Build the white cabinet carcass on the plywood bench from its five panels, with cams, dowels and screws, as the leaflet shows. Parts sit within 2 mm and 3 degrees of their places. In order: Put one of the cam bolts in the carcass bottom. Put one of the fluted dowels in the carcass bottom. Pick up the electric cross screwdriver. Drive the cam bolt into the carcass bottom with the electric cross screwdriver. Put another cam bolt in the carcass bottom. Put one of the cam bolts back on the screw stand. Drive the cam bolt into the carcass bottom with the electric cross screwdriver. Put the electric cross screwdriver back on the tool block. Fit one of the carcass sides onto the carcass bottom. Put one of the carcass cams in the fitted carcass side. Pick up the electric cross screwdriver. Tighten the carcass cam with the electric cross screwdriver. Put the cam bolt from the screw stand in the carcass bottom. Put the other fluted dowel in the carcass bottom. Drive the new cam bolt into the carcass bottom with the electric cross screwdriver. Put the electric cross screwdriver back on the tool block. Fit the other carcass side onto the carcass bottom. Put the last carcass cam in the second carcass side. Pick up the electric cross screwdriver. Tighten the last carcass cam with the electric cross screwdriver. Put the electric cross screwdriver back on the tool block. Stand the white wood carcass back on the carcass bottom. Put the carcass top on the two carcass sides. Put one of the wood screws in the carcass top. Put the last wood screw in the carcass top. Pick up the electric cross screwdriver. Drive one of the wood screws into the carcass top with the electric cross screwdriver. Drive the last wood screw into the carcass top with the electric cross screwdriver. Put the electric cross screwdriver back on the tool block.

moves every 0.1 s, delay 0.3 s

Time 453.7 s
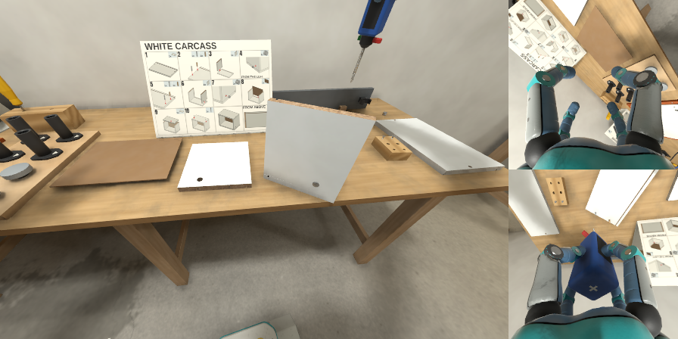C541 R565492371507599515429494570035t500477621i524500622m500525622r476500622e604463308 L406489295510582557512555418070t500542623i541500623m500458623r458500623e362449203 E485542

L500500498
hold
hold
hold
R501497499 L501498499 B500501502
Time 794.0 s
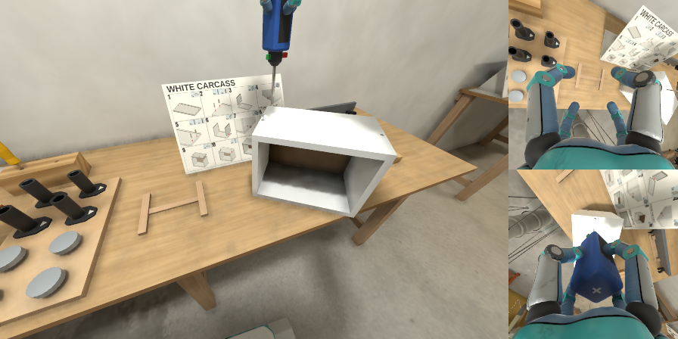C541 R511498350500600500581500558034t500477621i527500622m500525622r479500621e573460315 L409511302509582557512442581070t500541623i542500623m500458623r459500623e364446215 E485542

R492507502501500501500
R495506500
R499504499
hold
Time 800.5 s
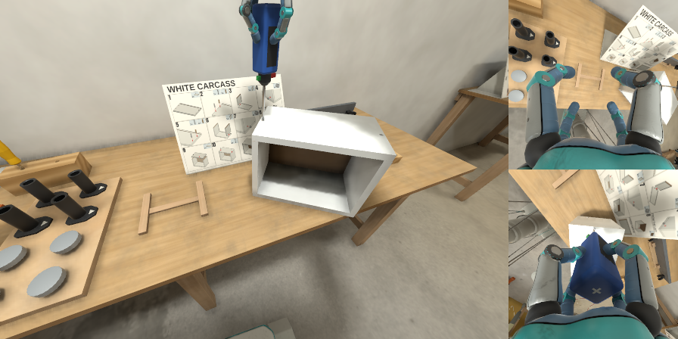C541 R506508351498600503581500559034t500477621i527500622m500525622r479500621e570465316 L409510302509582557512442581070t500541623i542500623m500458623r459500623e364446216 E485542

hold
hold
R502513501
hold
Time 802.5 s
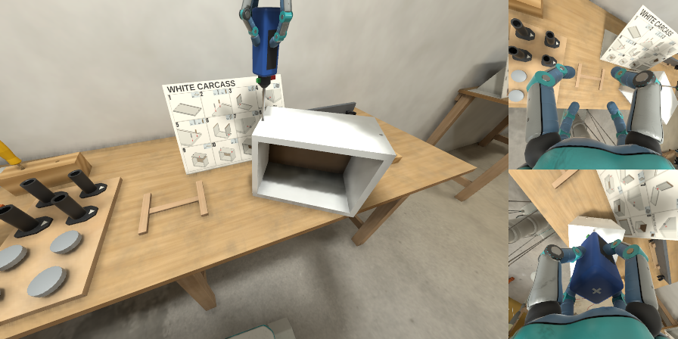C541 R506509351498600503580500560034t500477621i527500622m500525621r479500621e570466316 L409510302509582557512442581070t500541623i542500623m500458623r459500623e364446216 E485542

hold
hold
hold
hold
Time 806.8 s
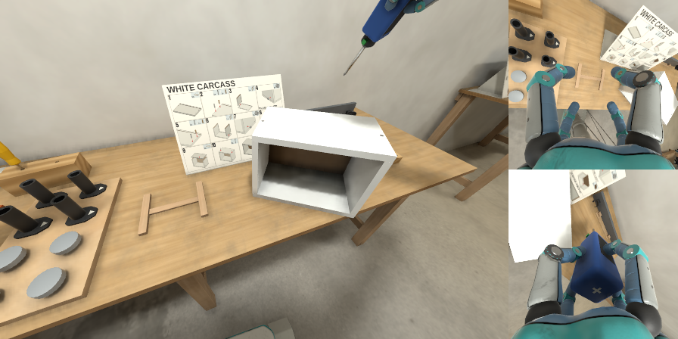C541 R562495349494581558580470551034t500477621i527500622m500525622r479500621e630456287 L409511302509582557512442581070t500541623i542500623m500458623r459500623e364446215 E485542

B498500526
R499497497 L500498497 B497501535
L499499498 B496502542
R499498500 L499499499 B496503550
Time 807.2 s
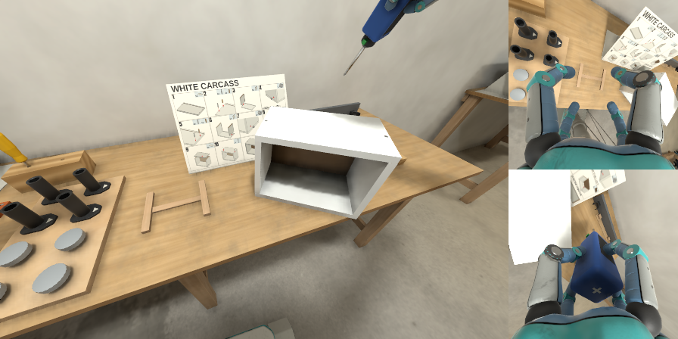C541 R562495349494582558580470551034t500477621i527500622m500525622r479500621e631456285 L409511302509582557512443581070t500541623i542500623m500458623r459500623e364446216 E485542

R499498500 B495504557
B494506564
B494507571
R500498499501499500500 L499498498 B494509576
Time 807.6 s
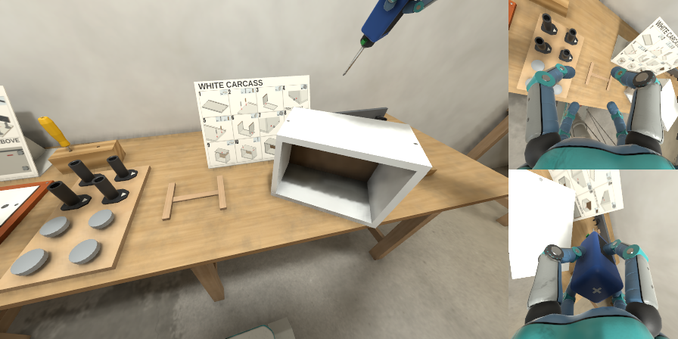C541 R561495349494582558580470551034t500477621i527500622m500525622r479500621e631456285 L409511302509582557512442581070t500541623i542500623m500458623r459500623e364446218 E485542

R499498500 L499499499500499500500 B493511581
B493513586
B494515590
R499498499 L499499499 B494517594
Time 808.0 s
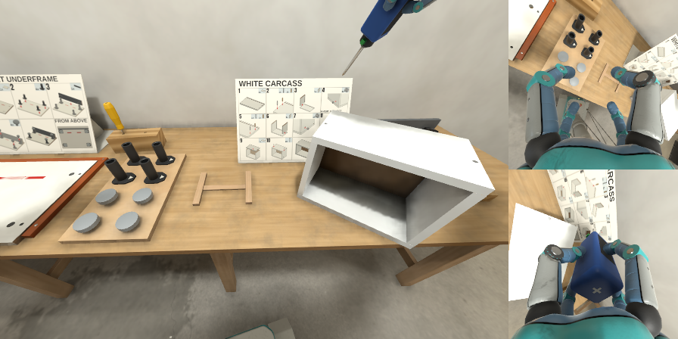C541 R561495349494581558580469552034t500477621i527500622m500525622r479500621e632456284 L409511302509582557512442581070t500541623i542500623m500458623r459500623e364446219 E485542

B495520596
B496522599
B496524597
B496526590
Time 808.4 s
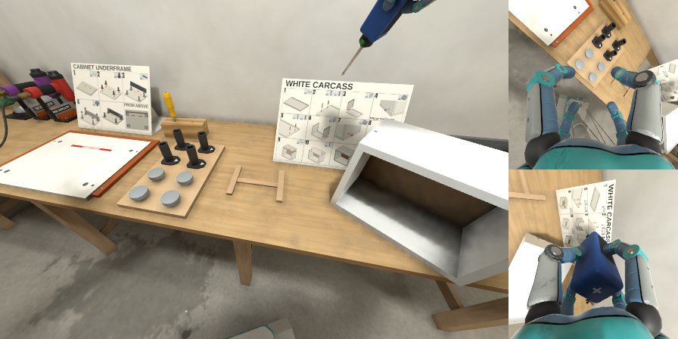C541 R561495349494581558580469552034t500477621i527500622m500525622r479500621e632456284 L409511302509582557511442581070t500541623i542500623m500458623r459500623e364446219 E485542

B497528586
R500498499500500500500 B497530583
B497533572
B497535564
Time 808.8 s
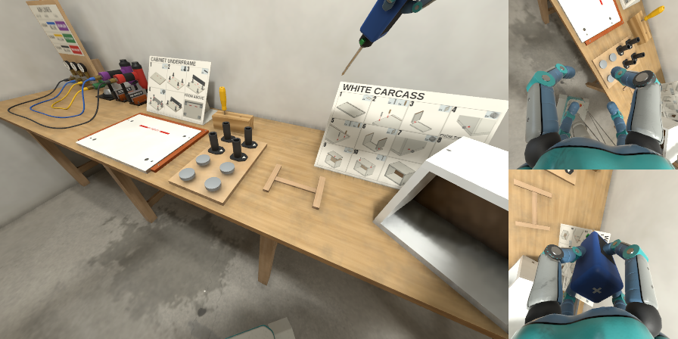C541 R561495349494581558580469551034t500477621i527500622m500525622r479500621e632456284 L409511302509582557511442581070t500541623i542500623m500458623r459500623e364446219 E485542

R502498498 B497537559
B497540550
L500499501 B497541541
B497543534
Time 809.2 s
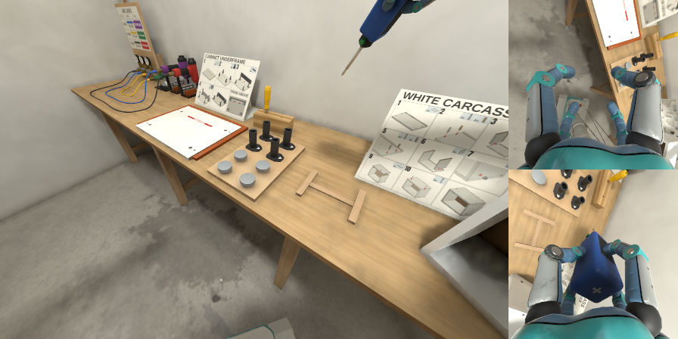C541 R561495349494581558580469552034t500477621i527500622m500525622r479500621e631456285 L409511302509582557511442581070t500541623i542500623m500458623r459500623e364446218 E485542

R501498499 B498544525
B498545516
L500499500 B498547503
R502497498 L501499500500501500500
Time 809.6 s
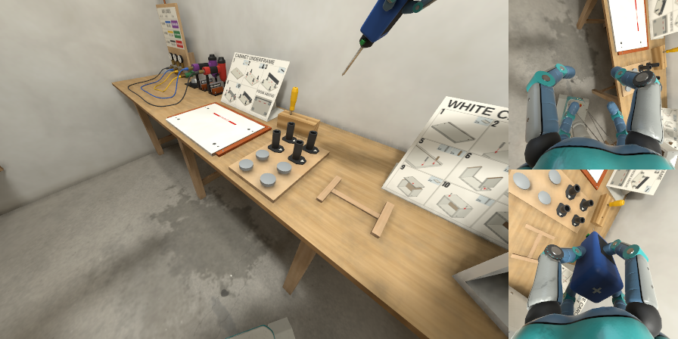C541 R561495349494581558580469551034t500477621i527500622m500525622r479500621e631456286 L409511302509582557511442581070t500541623i542500623m500458623r459500623e364446216 E485542

hold
hold
R499498499 L500499499
hold
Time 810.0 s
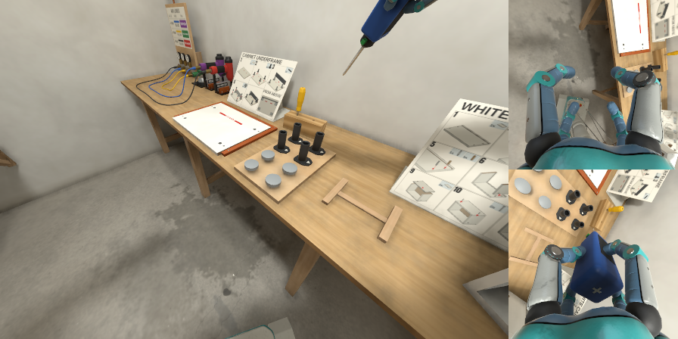C541 R561495348494581558580469551034t500477621i527500622m500525622r479500621e630456287 L409511302509582557512442581070t500541623i542500623m500458623r459500623e364446215 E485542

hold
hold
hold
L500498498
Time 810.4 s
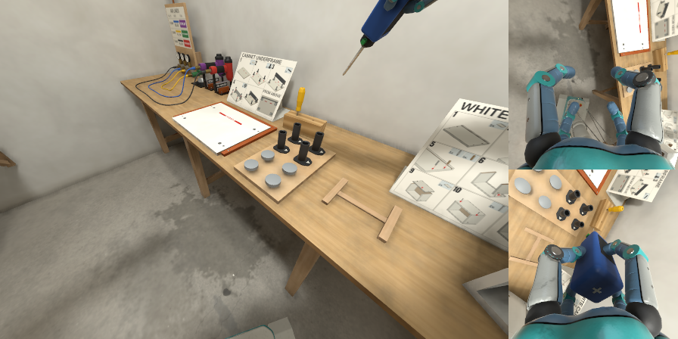C541 R561495348494581558580469552034t500477621i527500622m500525622r479500621e630456287 L409511302509582557512443581070t500541623i542500623m500458623r459500623e364446214 E485542

L500499499 B500500500
B504500502
B513500512
B525500518
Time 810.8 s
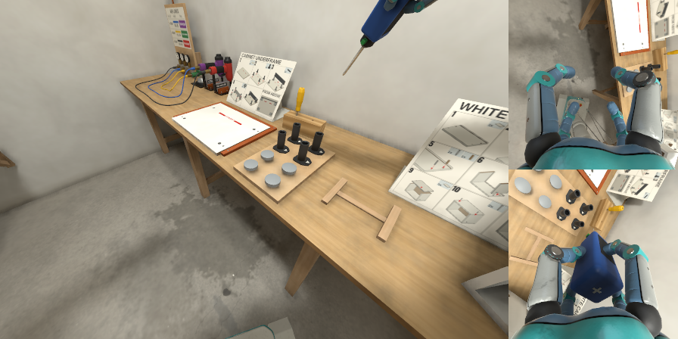C541 R561495349494581558580469552034t500477621i527500622m500525622r479500621e630456287 L409511302509582557512442581070t500541623i542500623m500458623r459500623e364446215 E485542

B537499508
B547499514
B554499522
B559500525
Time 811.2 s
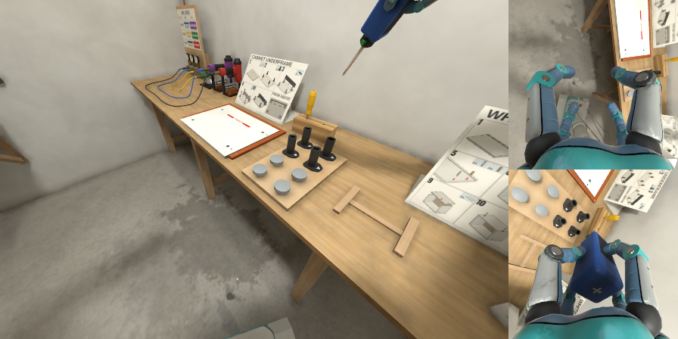C541 R561495348494581558580469551034t500477621i527500622m500525622r479500621e631456286 L409511302509581557512442581070t500541623i542500623m500458623r459500623e365446214 E485542

B559501526
B557501524
B551502518
B541503511
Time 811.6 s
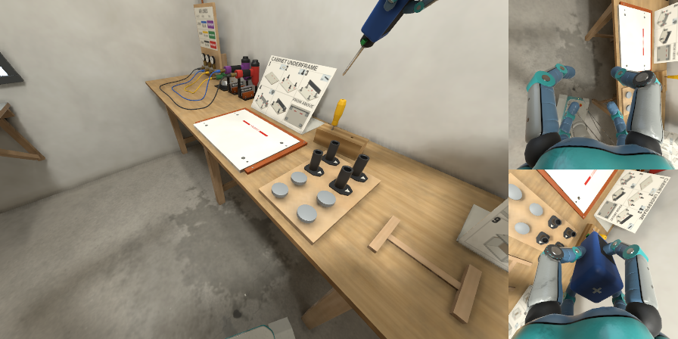C541 R561495349494581558580469552034t500477621i527500622m500525622r479500621e632456282 L409511302509582557512442581070t500541623i542500623m500458623r459500623e365446214 E485542

B529503501
B516504488
hold
hold
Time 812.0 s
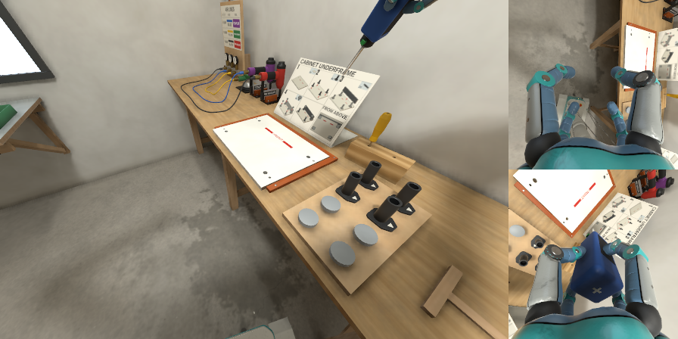C542 R561495348494582557580470552034t500477621i527500622m500525622r479500621e631456284 L409511302509582556512443581070t500541623i542500623m500458623r459500623e364446213 E485542

hold
hold
hold
hold
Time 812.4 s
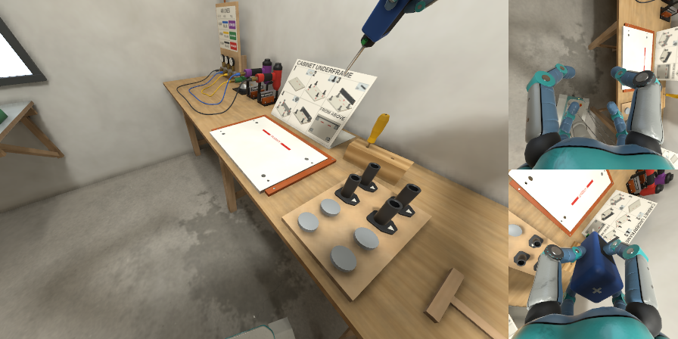C541 R561495348494581558580469551034t500477621i527500622m500525622r479500621e630456287 L409511302509582557512442581070t500541623i542500623m500458623r459500623e364446215 E485542

hold
hold
hold
R501499500 B500500500
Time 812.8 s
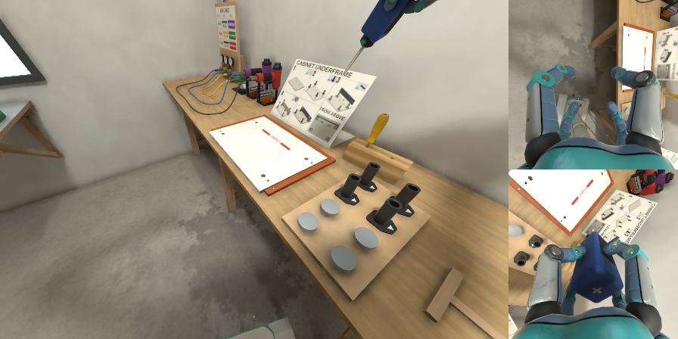C541 R561495348494581558580469552034t500477621i527500622m500525622r479500621e630456287 L409511302509582557512443581070t500541623i542500623m500458623r459500623e364446215 E485542

R508502501498500500500
R516507502495500499500
R527515504492500499500
R536521506489499499500
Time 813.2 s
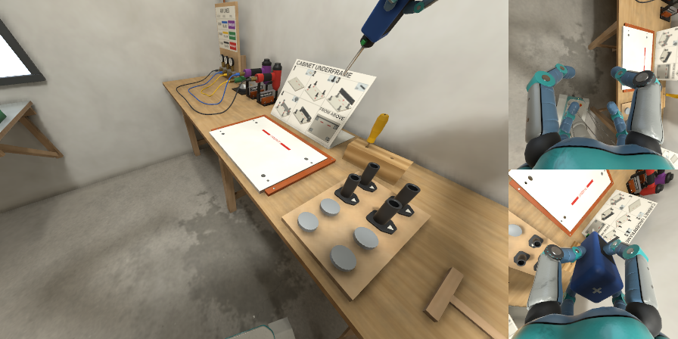C541 R562495349494582557580470552034t500477621i527500622m500525622r479500621e630456287 L409511302509582557512442581070t500541623i542500623m500458623r459500623e364446215 E485542

R541524508488499499500
R542524509487500498500
R542525509487500498500
R542525509487500498500
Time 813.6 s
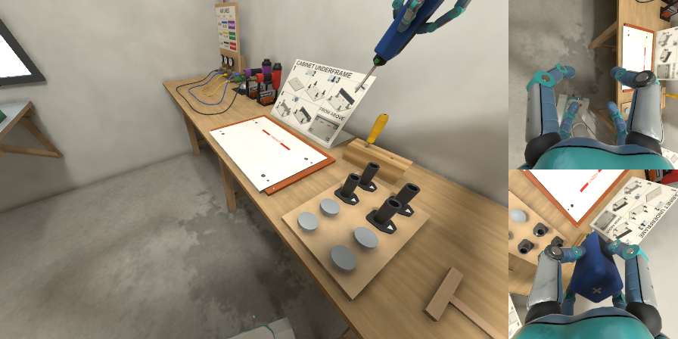C541 R574504351495589545579476556034t500477621i527500622m500525622r479500621e634456283 L409511302509582557512442581070t500541623i542500623m500458623r459500623e364446215 E485542

R542525509487499498500
R543525509487499499500
R542526509487500499500
R540526509488500498500
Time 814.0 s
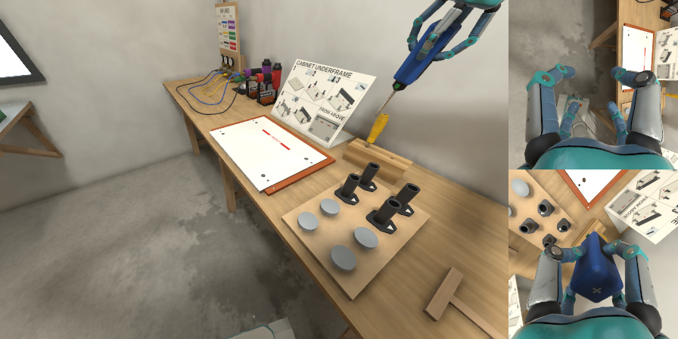C541 R593516356497596526578486560034t500477621i527500622m500525622r479500621e635459281 L409511302509582557512442581070t500541623i542500623m500458623r459500623e364446215 E485542

R534527508489499498500m500452453
R527529507492499499500
R516525504496500499500e491512511
R507517500498500499500
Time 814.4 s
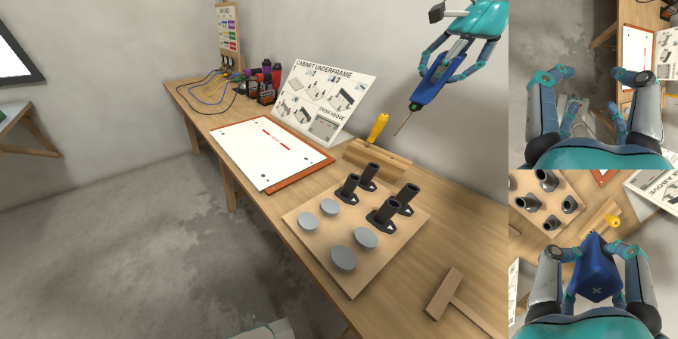C541 R610528360499600507578497563034t500477621i527500622m500525622r479500621e632465286 L409511302509582557512442581070t500541623i542500623m500458623r459500623e364446215 E485542

R502507499
hold
hold
hold
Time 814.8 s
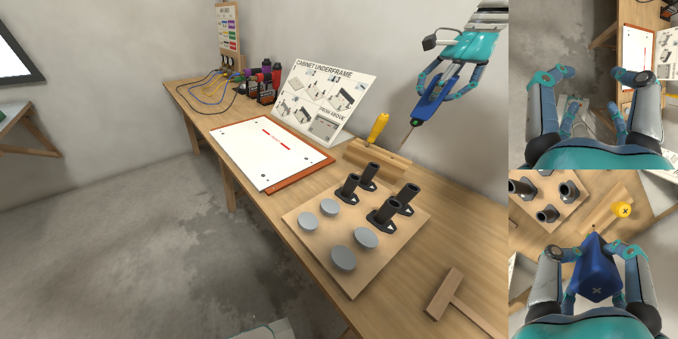C541 R616539361500600500577501564034t500477621i527500622m500525622r479500621e628471291 L409511302509582557512442581070t500541623i542500623m500458623r459500623e364446215 E485542

hold
hold
hold
R500496499
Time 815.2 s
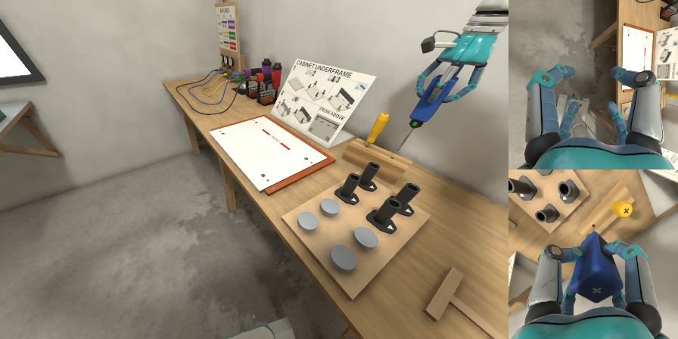C541 R616539361500600500577500564034t500477621i527500622m500525622r479500621e628472291 L409511302509582557512442581070t500541623i542500623m500458623r459500623e364446215 E485542

hold
hold
hold
R500503499501502501500
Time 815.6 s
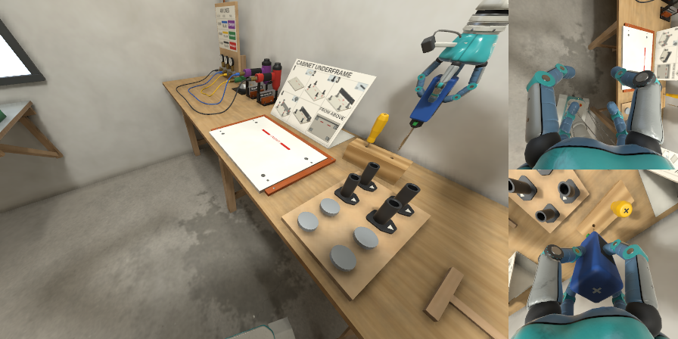C541 R616539361500600500577500564034t500477621i527500622m500525622r479500621e628472291 L409511302509582557512442581070t500541623i542500623m500458623r459500623e364446215 E485542

R501508498501504501500
R502512497501505501500
R502513498501505501500
R501511499501503501500
